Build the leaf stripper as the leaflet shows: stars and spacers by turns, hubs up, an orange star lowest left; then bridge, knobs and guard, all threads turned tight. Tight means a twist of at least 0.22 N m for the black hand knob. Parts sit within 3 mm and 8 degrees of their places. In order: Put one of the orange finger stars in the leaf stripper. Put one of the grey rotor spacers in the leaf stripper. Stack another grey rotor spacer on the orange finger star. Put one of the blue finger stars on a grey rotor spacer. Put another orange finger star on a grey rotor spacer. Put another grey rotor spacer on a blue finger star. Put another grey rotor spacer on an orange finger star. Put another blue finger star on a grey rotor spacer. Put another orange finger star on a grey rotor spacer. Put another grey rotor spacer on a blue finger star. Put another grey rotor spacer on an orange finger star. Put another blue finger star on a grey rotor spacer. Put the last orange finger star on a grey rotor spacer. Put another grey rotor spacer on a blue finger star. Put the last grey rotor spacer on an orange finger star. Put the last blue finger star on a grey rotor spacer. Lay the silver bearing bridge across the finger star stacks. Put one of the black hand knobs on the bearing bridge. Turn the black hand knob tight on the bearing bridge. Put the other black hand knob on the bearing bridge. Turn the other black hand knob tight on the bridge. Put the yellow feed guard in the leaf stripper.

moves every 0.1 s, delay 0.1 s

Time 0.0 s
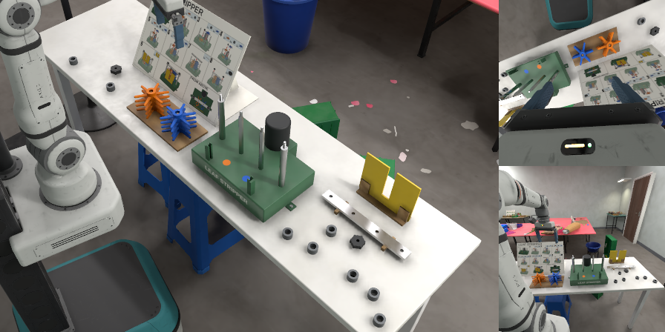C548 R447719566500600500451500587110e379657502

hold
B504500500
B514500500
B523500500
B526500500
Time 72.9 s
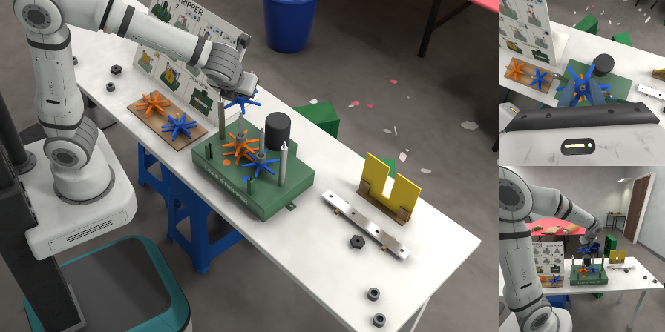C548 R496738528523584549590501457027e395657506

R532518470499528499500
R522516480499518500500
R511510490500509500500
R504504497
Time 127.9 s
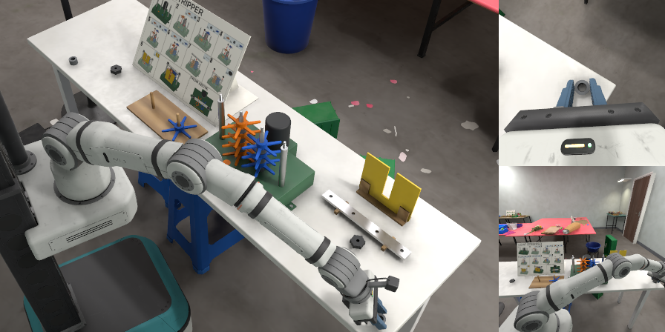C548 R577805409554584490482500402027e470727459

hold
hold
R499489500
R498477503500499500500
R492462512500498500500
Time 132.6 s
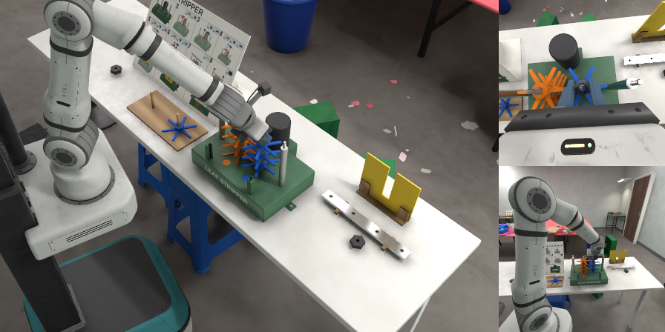C548 R508763517540584537568500427026e410660504

hold
R500498500
R498489499
R495479497499501501500
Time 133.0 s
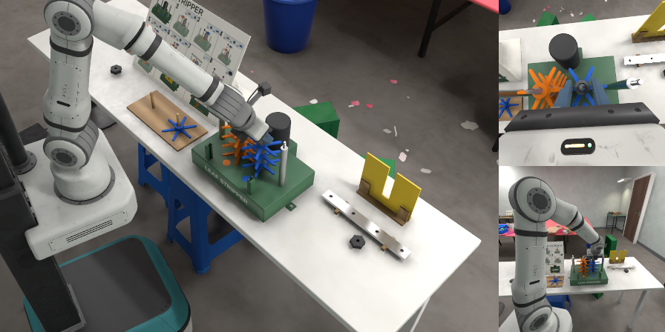C548 R508763517540584537568500427035e410659504

R487467497
R478460499499500501500
R467462509498497502500
R459471520498494502500
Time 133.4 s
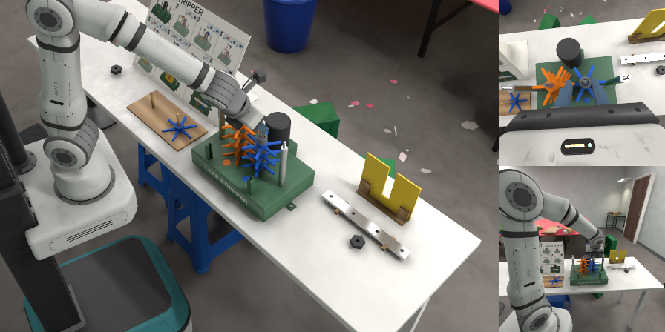C548 R504751516539585536568500427035e399657505

R453484533498490503500
R449495542497487503500
R449506547496484503500
R450512549496482503500
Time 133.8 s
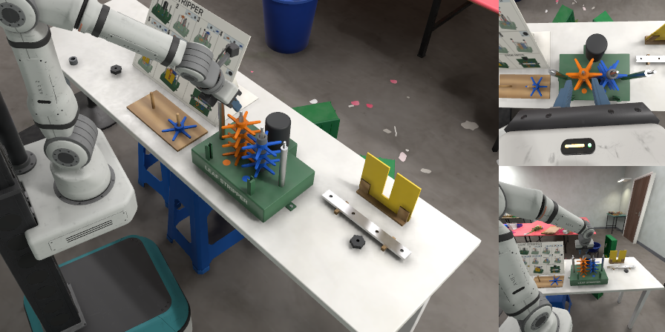C548 R485743528532587537576499436035e380657506

R452517549496481504500
R452519549496480504500
R453521549496479503500
R453523549496478502500
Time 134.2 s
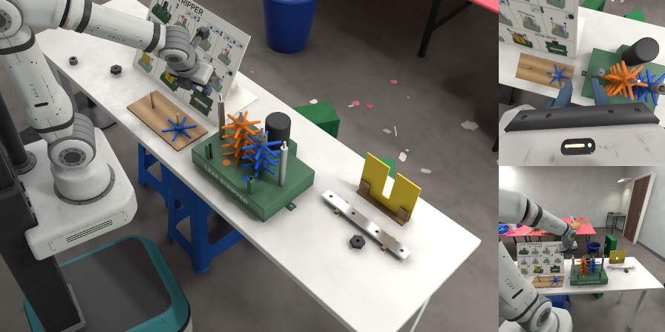C548 R465749548519591538590499457035e373658502

R454524548495478502500
R454524548494478502500
R454525548494478502500
R454526547494478501511
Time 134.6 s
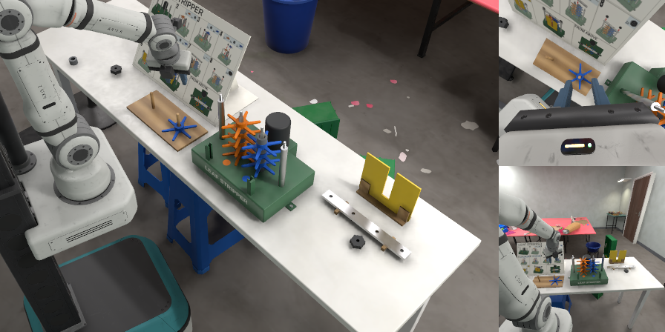C548 R446758567506594534599499486035e377657499

R454526547494479501500
R455525547495480500500
R454525546495481500500
R454525546495482499500
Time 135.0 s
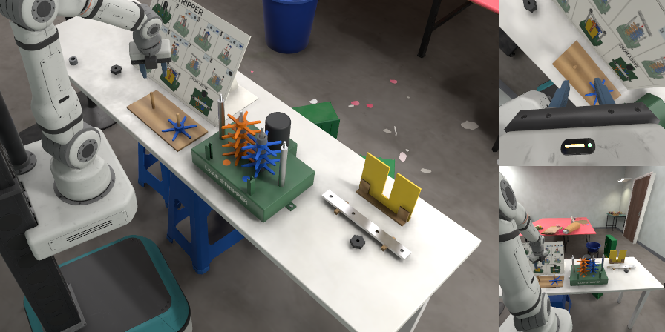C548 R427768586497597525599499516046e388657508

R453525546494483499500
R453525546495483499500
R453524545495484499500
R452523544495486498500
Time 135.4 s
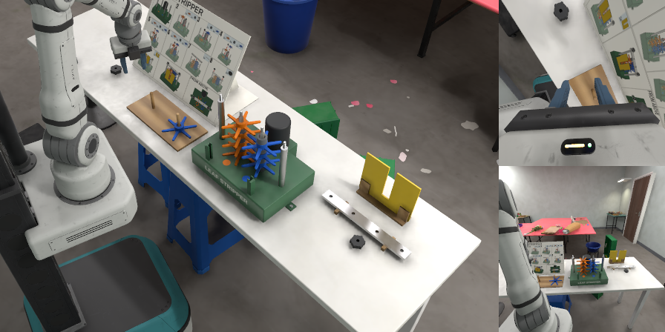C548 R408778604494599515592500539046e392659528

R451522544496487498500
R450522543496487498500
R449521542496487498500
R447519542497488498500
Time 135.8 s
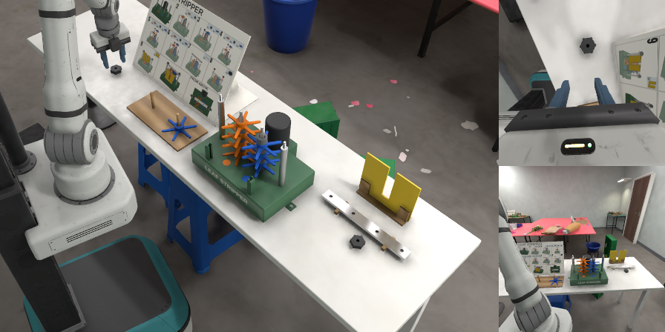C548 R389787621495600507583500556046e388666548

R446516541498489498500
R445514539498490498500
R445512536498490498500
R448509531498491499500
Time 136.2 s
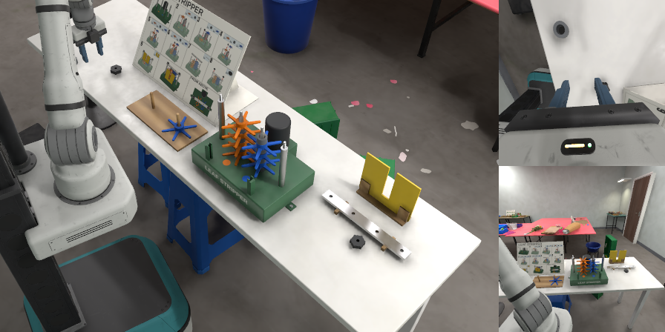C548 R367793638498600502573500569046e377676565

R459505523499493499500
R471503516500495500500
R485501508500497500500
hold
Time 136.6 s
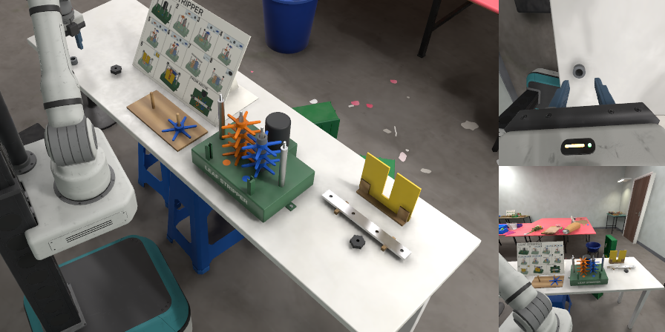C548 R349796648500600500565500576046e368685573

hold
R500500500
R500501500
R500508499
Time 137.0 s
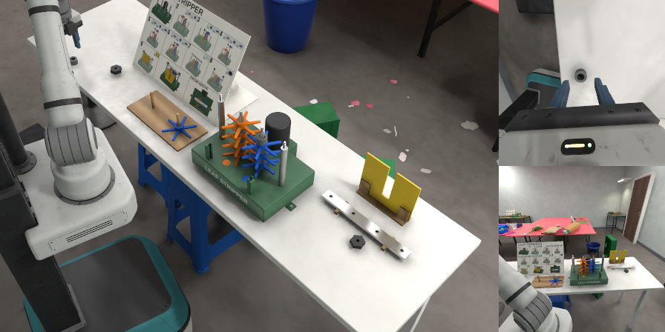C548 R348796648500600500564500577046e367686574

R500516498
R499521499
R499520500
R500515499
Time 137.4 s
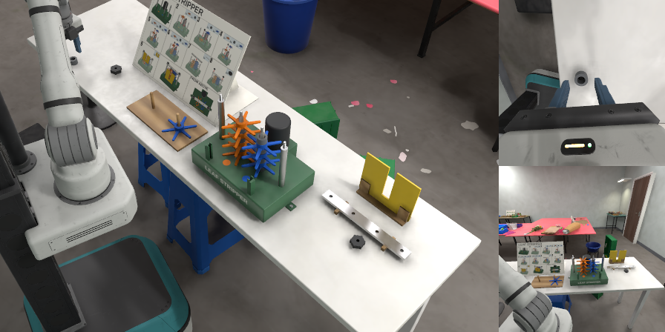C548 R348801648500600500564500577046e367688576

R500509500
R500504500
hold
hold
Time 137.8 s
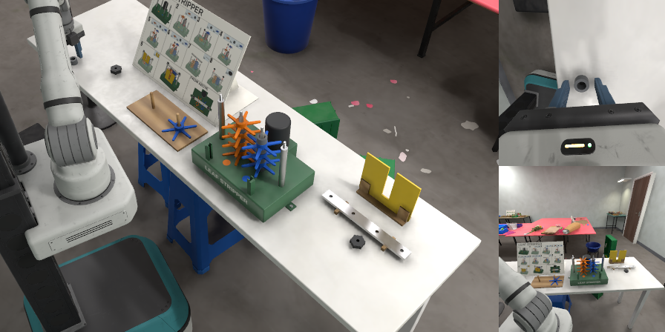C548 R348806648500600500564500577046e366690578

R500500499500500500471
hold
hold
hold
hold
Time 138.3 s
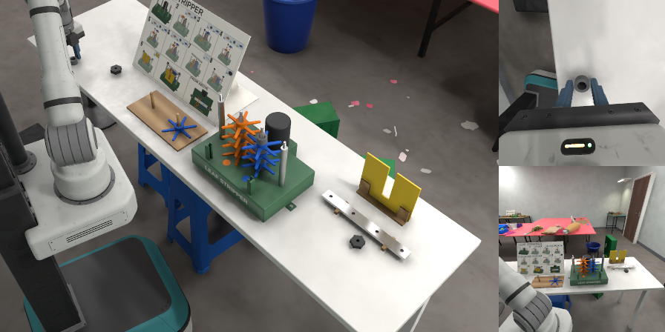C548 R348806648500600500564500577028e366690578

hold
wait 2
R501490500
R503480497
R511470488500502500500
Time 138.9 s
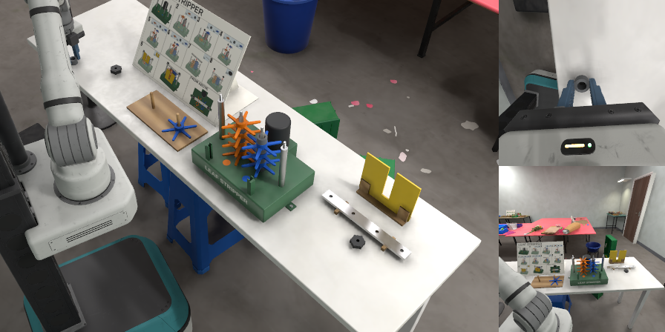C548 R348805648500600500564500577027e366689577

R520467477500504500500
R531466466500505500500
R538469457500506500500
R542473454500508500500
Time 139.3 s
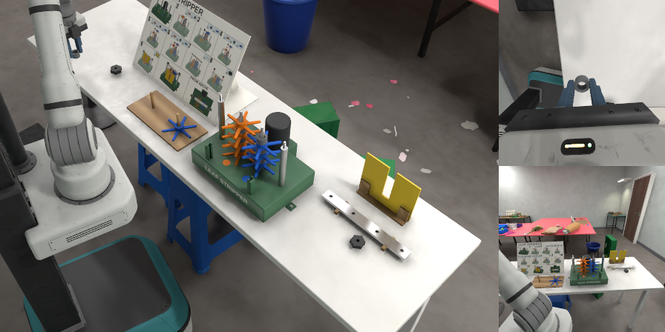C548 R356792640500600500568500574027e372678567

R544476453499509500500
R545479453499510500500
R545480453499511500500
R546481453499512499500
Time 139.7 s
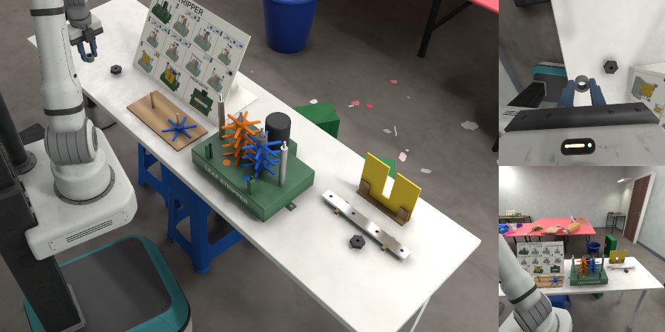C548 R373782621499600501576500565027e381666548

R547482453499513499500
R548483454499515499500
R549483454500517500500
R549484454500518499500
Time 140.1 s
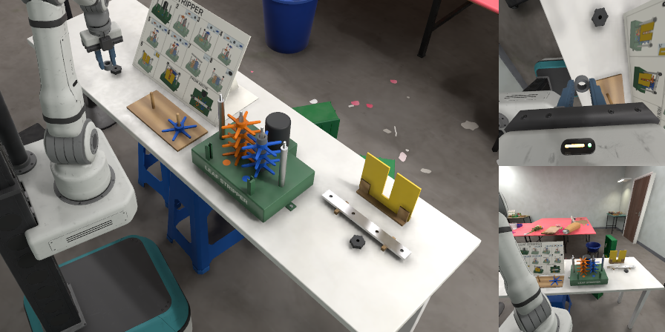C548 R393775601499600500587500549027e388659528

R550484454499520499500
R550485456499522499500
R551485457499523500500
R552485457499524499500
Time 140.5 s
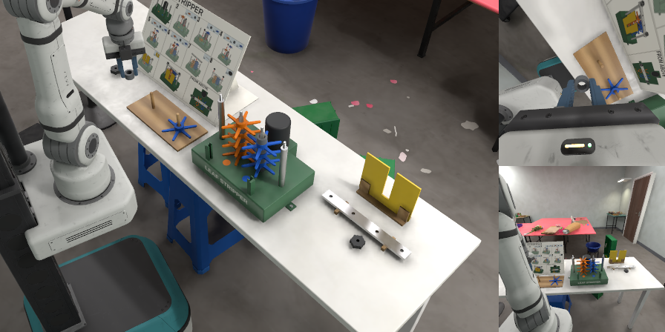C548 R413768583499600501597500523027e388657510

R553485457499525499500
R553485458499526499500
R554485459499526499500
R555485460499525499500
